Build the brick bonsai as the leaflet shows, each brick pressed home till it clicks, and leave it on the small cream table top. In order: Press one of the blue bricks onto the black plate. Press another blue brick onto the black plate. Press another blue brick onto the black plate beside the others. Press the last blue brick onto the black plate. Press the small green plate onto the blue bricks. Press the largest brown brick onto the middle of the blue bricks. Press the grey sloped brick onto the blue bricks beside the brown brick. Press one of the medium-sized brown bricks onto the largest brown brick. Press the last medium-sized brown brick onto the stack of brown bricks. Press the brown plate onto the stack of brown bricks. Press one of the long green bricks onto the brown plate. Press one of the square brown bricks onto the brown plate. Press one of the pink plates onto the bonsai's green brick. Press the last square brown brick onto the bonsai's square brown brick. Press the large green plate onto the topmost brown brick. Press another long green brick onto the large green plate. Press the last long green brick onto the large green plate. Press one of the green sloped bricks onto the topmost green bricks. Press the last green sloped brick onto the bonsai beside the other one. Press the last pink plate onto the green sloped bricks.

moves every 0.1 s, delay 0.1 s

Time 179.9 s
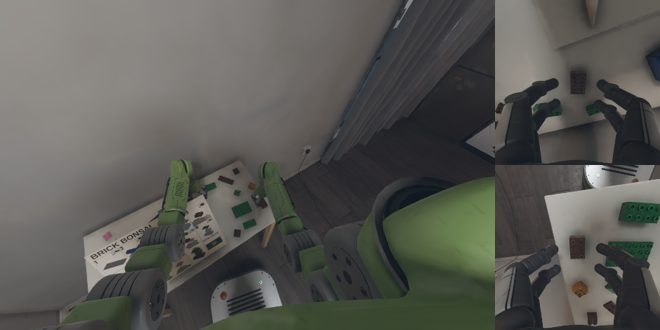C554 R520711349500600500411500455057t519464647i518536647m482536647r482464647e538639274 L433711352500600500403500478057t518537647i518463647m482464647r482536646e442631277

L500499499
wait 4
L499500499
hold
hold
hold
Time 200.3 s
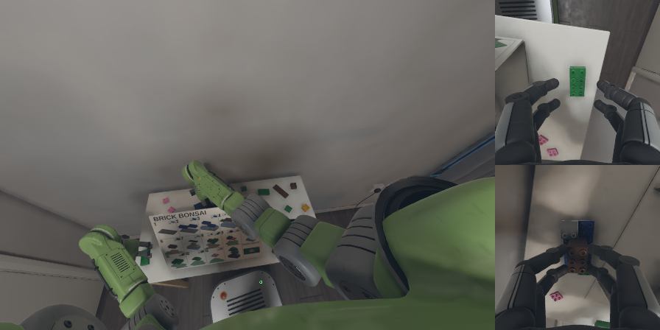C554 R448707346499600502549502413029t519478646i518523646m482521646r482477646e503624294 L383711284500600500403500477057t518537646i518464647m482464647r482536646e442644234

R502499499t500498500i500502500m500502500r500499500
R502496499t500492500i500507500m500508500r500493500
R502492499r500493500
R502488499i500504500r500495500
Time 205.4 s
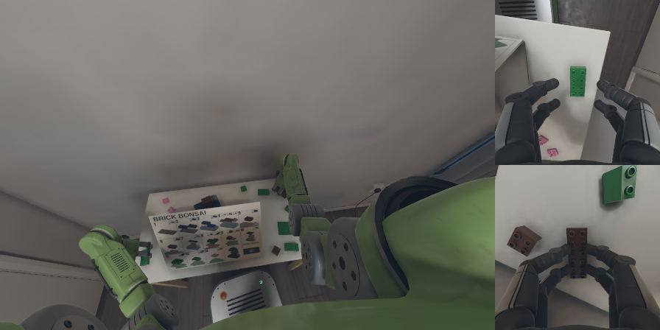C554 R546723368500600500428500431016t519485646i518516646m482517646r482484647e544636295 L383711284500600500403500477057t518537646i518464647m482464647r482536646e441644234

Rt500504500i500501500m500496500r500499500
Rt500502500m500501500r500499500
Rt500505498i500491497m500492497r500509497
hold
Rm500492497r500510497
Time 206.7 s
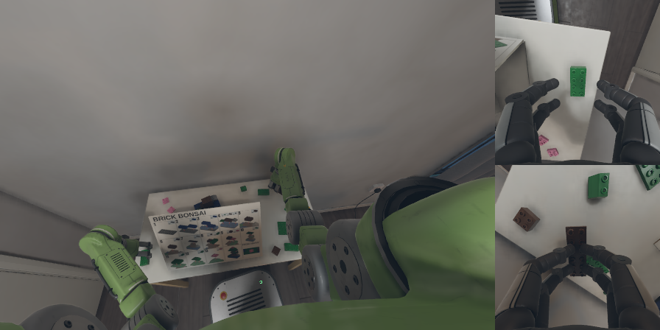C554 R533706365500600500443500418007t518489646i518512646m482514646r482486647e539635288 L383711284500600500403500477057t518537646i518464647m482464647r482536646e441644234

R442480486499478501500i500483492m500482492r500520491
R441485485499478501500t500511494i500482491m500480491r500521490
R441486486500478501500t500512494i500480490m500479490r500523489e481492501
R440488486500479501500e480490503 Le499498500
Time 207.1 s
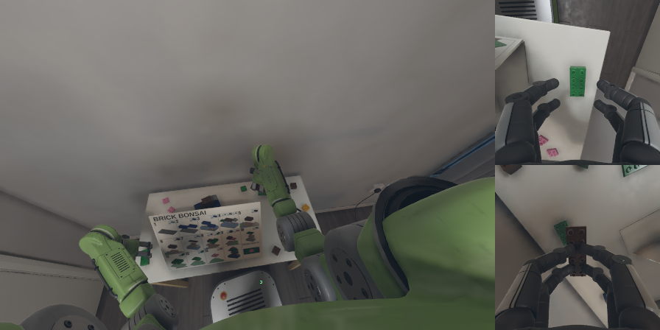C554 R508699359500600500472500404007t518489645i518512646m482514646r482486647e532633286 L383712284500600500403500477057t518537646i518464647m482464647r482536646e441644234

R440489486500479501500t500514493i500478489m500477488r500525487
R440492485499478501500t500515493i500477488m500476488r500526487
R440492485500478501500t500516492i500476487m500474487r500527486
R441494485500478501500i500475487m500473486r500528485
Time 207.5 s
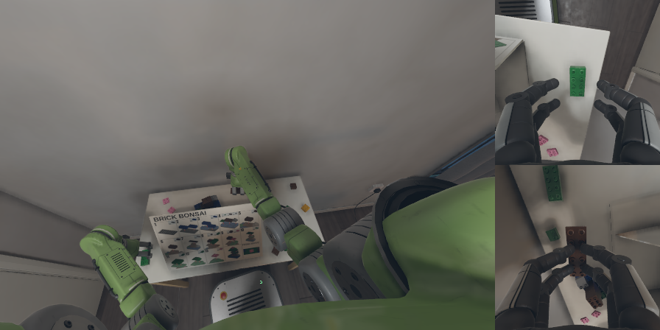C554 R483696354500600499504499400007t518489645i518512646m482514646r482486647e522630289 L383712284500600500403500477057t518537646i518464647m482464647r482536646e441644234

R442496486500478501500t500517491i500474486m500472485r500530484
R448498487500479501500t500518491i500472485m500471484r500531483
R456501489500481501500t500519490i500471484m500470483r500532482
R467504491500484501500t500520489i500470483m500469482r500533481
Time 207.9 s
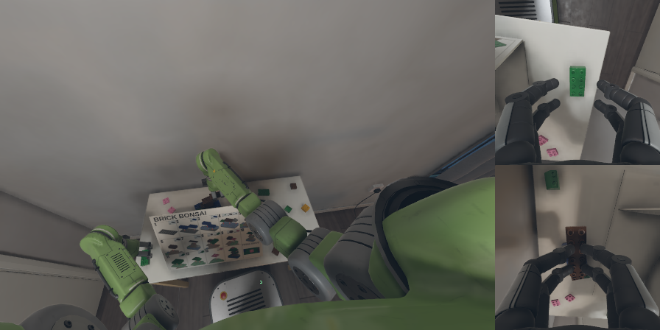C554 R459695348501600500535499406007t518489645i518512646m482514646r482486647e510625292 L383712284500600500403500477057t518537646i518464647m482464647r482536646e442644234

R478506494500488501500t500521489i500469482m500468481r500534480
R489508496t500521488i500468481m500467480r500535479
R495508498t500522487i500467479m500466479r500536478
R499507499500500501500t500523487i500466479m500465478r500537477
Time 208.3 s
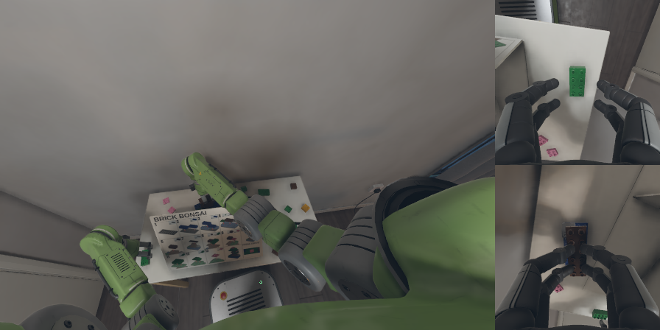C554 R450698346500600499548499412007t518489645i518512646m482514646r482486647e505624293 L383712284500600500403500477057t518537646i518464647m482464647r482536646e442644234

R500504499t500524486i500465478m500464477r500538476
R501501500i500464477m500463476r500539475
Rt500525485i500463476m500462475r500540474
hold
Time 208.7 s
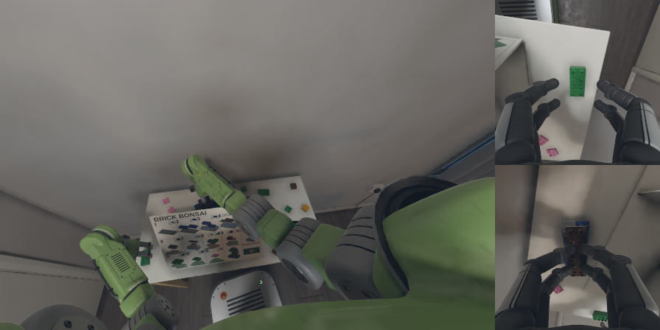C554 R449699346500600499548499412007t518489645i518512646m482514646r482486647e505624293 L383712284500600500403500477057t518537646i518464647m482464647r482536646e442644234

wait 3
R502499500
R503499500
hold
hold
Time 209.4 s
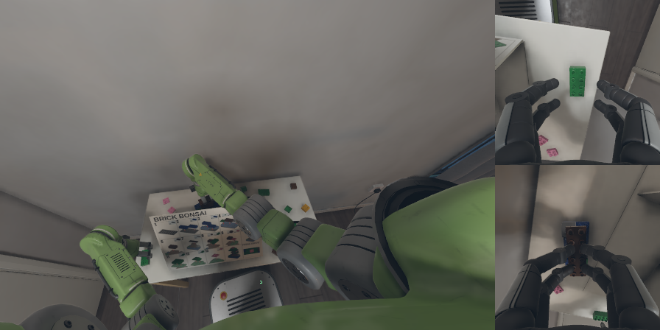C554 R450699346500600499548499412007t518489645i518512646m482514646r482486647e505624293 L383712284500600500403500477057t518537646i518464647m482464647r482536646e442644234

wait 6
R501500500501501501500
R500500500502503503500
R500501500502504504500
R501502499
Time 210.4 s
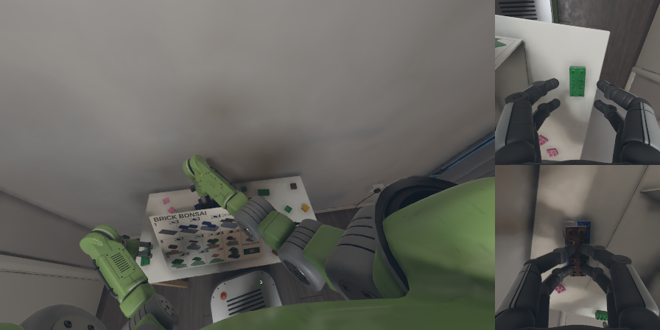C554 R449700346497600501545503411007t518489645i518512646m482514646r482486647e507625292 L383712284500600500403500477057t518537646i518464647m482464647r482536646e442644234

R502503499
R501505499
R501505499
R502505499
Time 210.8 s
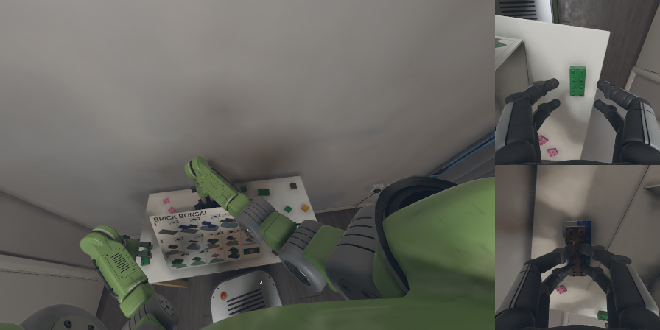C554 R449701346496600502544503410007t518489645i518512646m482514646r482486647e507626292 L383712284500600500403500477057t518537646i518464647m482464647r482536646e442644234

R503506498
R503508497
R504511497
R505513496
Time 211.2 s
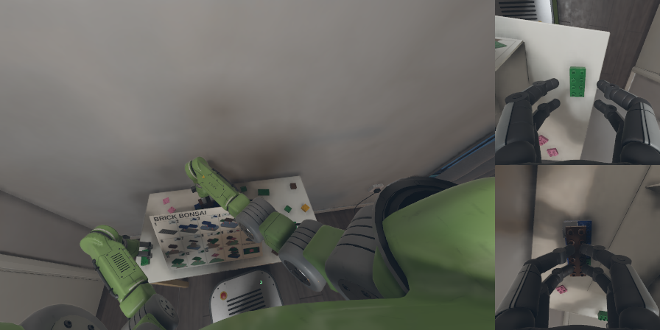C554 R449702347495600502544504410007t518489645i518512646m482514646r482486647e506626293 L383712285500600500403500477057t518537646i518464647m482464647r482536646e441644235

R505514496
R506515495
R506517495
R507519494
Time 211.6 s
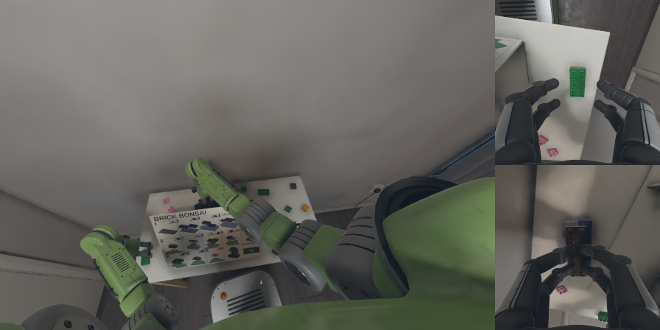C554 R449702347495600503544505410007t518489645i518512645m482513646r482485647e506627293 L383712285500600500403500477057t518537646i518464647m482464647r482536646e441644235

R507521494
R508523494
R500501501500500500500
hold
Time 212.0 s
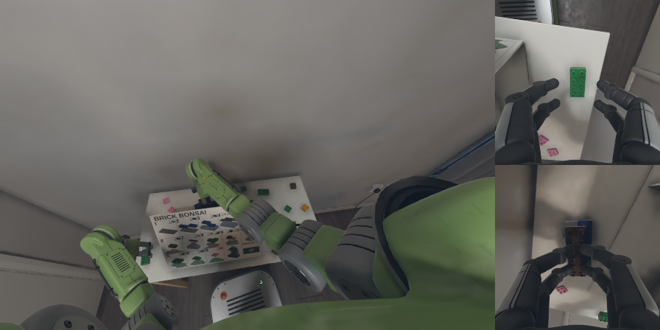C554 R449702347495600503544505410007t518489645i518512645m482513646r482485647e507627293 L383712285500600501403500477057t518537646i518464647m482464647r482536646e441644235

hold
hold
R503501498
hold
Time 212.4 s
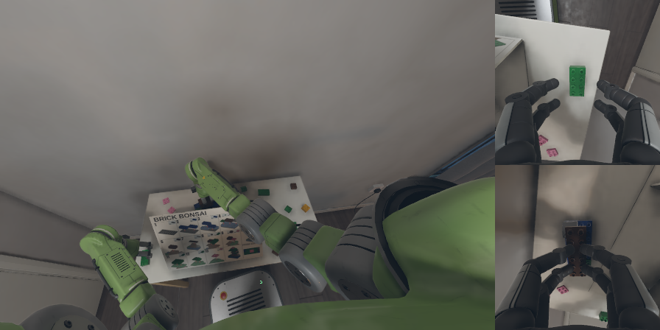C554 R449702347494600503544505410007t518489645i518512645m482513646r482485647e507627291 L383712284500600500403500477057t518537646i518464647m482464647r482536646e442644234

hold
L501500500
hold
R502500499
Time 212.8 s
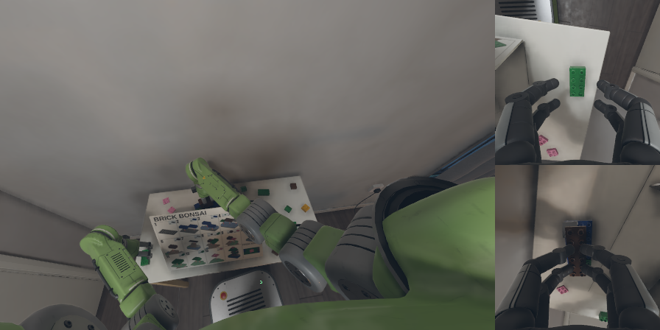C554 R449702347494600503544505410007t518489645i518512645m482513646r482485647e507627292 L383712284500600500403500477057t518537646i518464647m482464647r482536646e442644234

hold
hold
Rt500525485i500465477m500463476r500539474 L501506499t500496500i500504500m500504500r500496500
R501498499t500511493i500480488m500479488r500524486 L502513498t500495500i500505500m500505500r500495500
R501496499t500489500i500508499m500506499r500496498 L502516498i500505500m500505500
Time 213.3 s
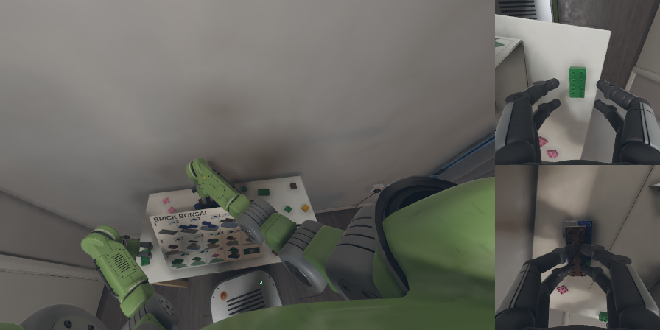C554 R449702347495600503544505410007t518489645i518512645m482513646r482485647e507627291 L383715284500600500403500477051t518534646i518466647m482466647r482534646e442645234

R501493500t500476502i500524502m500522501r500479500 L501516499t500495500i500505500m500505500r500495500
R501489500500500500500t500473502i500528502m500526501r500476500 L501515499t500496500i500505500m500505500r500495500
R502485499t500482501i500522502r500480501 L501513499t500496500i500505500m500505500r500495500
R509480501500501500500t500494500i500509500m500509500r500492500 L501508499t500496500i500505500m500506500r500495500
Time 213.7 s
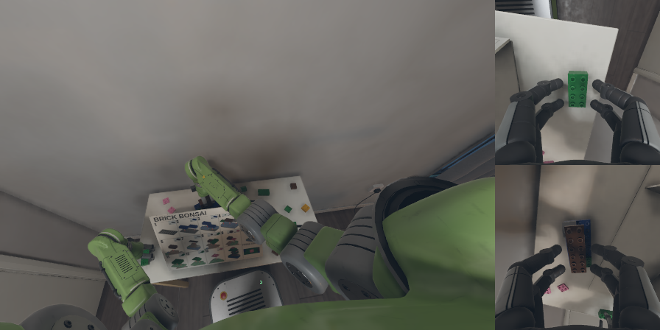C554 R449698347495600503544505410056t518463647i518535647m482535646r482465647e508626291 L384722284501600500403501477041t518529646i518472647m482472647r482528646e441645234

R520476505499502499500i500502500m500502500 L501504500t500496500i500505500m500506500r500495500
R539480509499504499500t500501500 L502502499t500496500i500505500m500506500r500496500
R554486513499506499500 Lt500496500i500505500m500506500r500496500
R563492515499507499500 Lt500496500i500505500m500506500r500496500
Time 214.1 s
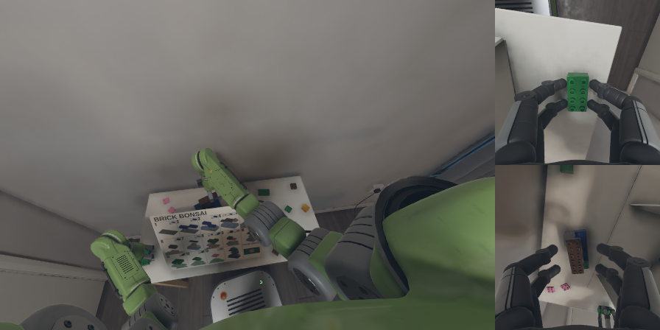C554 R464690350496600503539504408058t518463647i518537647m482537646r482463646e516628289 L384724284500600500403501477030t518524646i518477647m482478647r482524646e441645234

R566496517499507499500 Lt500496500i500505500m500501500r500501500
R566501517499506498500 Lt500495498i500509497m500510496r500491497
R566503517499506498500 Lt500483493i500525489m500526488r500474489
R566504516499506498500 Lt500473487i500538478m500539478r500460479
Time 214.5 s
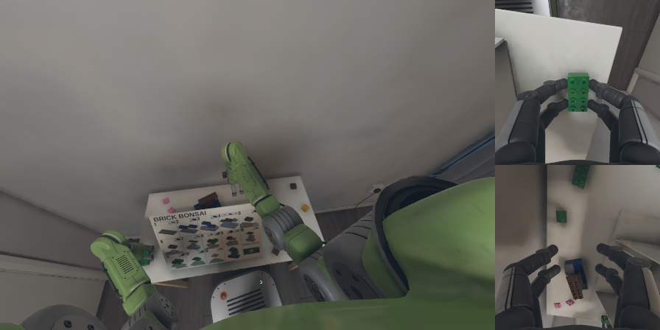C554 R491690358497600502530503405058t518463647i518537647m482537646r482463646e527630288 L383723284500600500403500477026t518522646i518480646m482480646r482523646e441645234

R566505516499506498500 Lt500471486i500540477m500540477r500458477
R566506517499506498500 Lr500459478
R566508517499506498500
R565510516499506498500 Lr500460478
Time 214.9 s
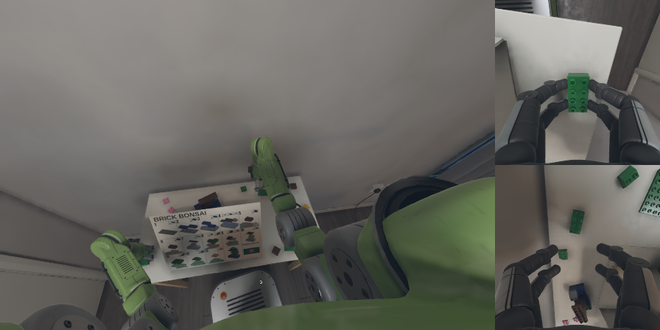C554 R519692365498600500521500402058t518463647i518537647m482537646r482463646e536631289 L383723284500600500403500477025t518521645i518480646m482481646r482521646e441645234

R564512515500506498500
R563513516501507499500
R562516515500507499500
R556520514500506499500
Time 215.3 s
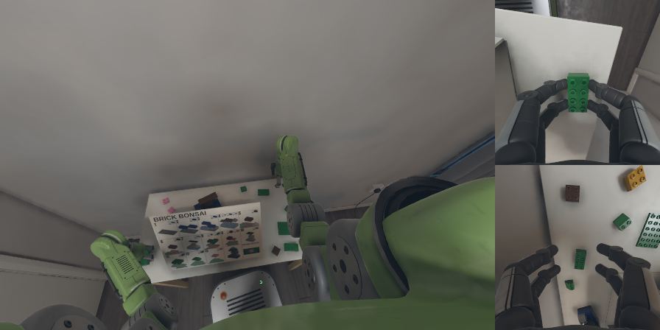C554 R546698372499600499512499401058t518463647i518537647m482537646r482463646e544630295 L383723284500600500403500477025t518521645i518480646m482481646r482521646e441645234

R547523512501505499500
R533523508501504499500
R521521504
R510517502501501499500
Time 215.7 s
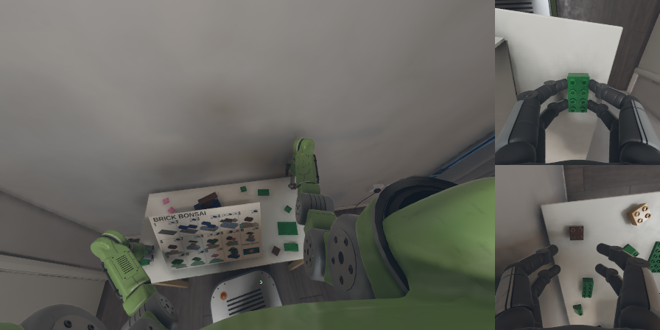C554 R561708375500600499506499400058t518463647i518537647m482537646r482463646e550629301 L383723283500600500403500477025t518521645i518480646m482481646r482521646e440645234

R504512500
R501507500
R500505499
hold
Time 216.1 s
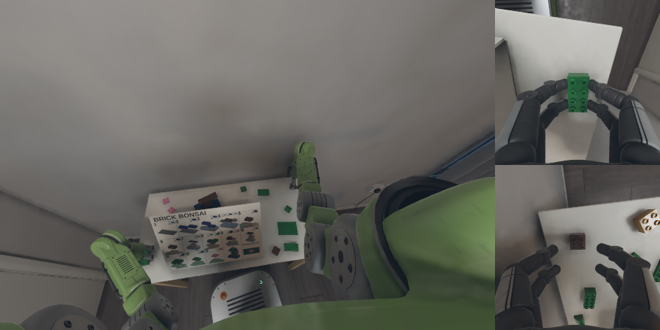C554 R562712376500600500506500400058t518463647i518537647m482537646r482463646e550629302 L383723284500600500403500477025t518521645i518480646m482481646r482521646e441645234

R500500499
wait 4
R499499499 L499500499
R498499498
hold
